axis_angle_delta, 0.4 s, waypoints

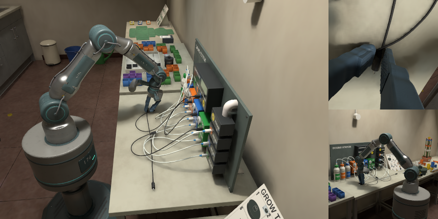R 363 377 25, -28 -10 -96, -89 -34 29, 15. Base. Camera 821 -759 849, -24 79 -56, 96 30 1

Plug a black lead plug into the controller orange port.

position: -1.3 2.1 -0.7; rotation: -0.63 0.68 0.37 0.4; gripper: 1.8
base: 0.0 0.0 0.0
